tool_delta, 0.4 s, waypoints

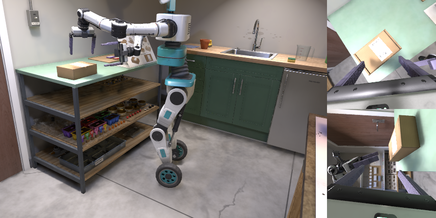R -389 309 1736, -79 6 -62, 13 99 -6, 128. L -526 287 1682, -19 94 29, 84 1 54, 128. Base. Camera 1307, 2 37 93, 100 -5 0

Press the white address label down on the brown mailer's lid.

done
